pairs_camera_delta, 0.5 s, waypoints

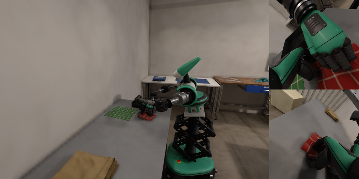R 179 264 1432, 0 97 24, -41 22 -89, 49, tips 15 15 125, 21 78 126, 4 79 126, -13 79 122, -27 81 109. L 89 254 1473, 0 97 26, -36 24 -90, 45, tips 15 -17 124, 21 -76 125, 4 -77 125, -13 -78 121, -27 -79 110. Base. Camera 681, -1 -96 -29

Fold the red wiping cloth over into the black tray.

R: position x=-1 y=+4 z=-2 rotation rx=+0.1 ry=+0.0 rz=-0.3 grip=-31 thumb thumb_x=+1 thumb_y=+23 thumb_z=-4 index index_x=+0 index_y=-14 index_z=-2 middle middle_x=+0 middle_y=-8 middle_z=-2 ring ring_x=+0 ring_y=-7 ring_z=+0 little little_x=+0 little_y=-7 little_z=+0 | L: position x=-2 y=+4 z=-2 rotation rx=+0.2 ry=+0.1 rz=-0.2 grip=-31 thumb thumb_x=+2 thumb_y=-24 thumb_z=-5 index index_x=+0 index_y=+13 index_z=-2 middle middle_x=+0 middle_y=+7 middle_z=-1 ring ring_x=+0 ring_y=+7 ring_z=+0 little little_x=+0 little_y=+6 little_z=+0 | base forward=+0 left=+0 turn_left=+0.0
